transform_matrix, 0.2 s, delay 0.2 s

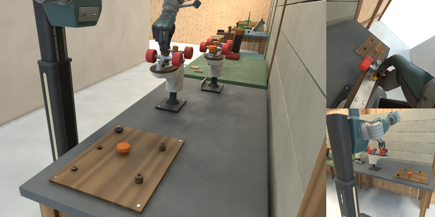R 477 -2 1033, 0 0 -100, 0 -100 0, 17, tips 10 30 124, 21 65 125, 7 60 124, -10 43 56, -22 41 51. Base. Camera 815 -921 1199, -32 86 -40, 93 36 5
matrix: 1.000 0.003 -0.001 0.477 0.003 -1.000 0.003 -0.002 -0.001 -0.003 -1.000 1.033; gripper: 0.017; thumb: 0.010 0.030 0.124; index: 0.021 0.065 0.125; middle: 0.007 0.060 0.124; ring: -0.010 0.043 0.056; little: -0.022 0.041 0.051
base: 0.000 0.000 0.000

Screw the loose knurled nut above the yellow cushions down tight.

matrix: 1.000 0.001 0.005 0.480 0.001 -1.000 0.007 -0.002 0.005 -0.007 -1.000 1.033; gripper: 0.031; thumb: 0.014 0.022 0.124; index: 0.021 0.072 0.125; middle: 0.008 0.070 0.124; ring: -0.010 0.042 0.057; little: -0.022 0.040 0.054
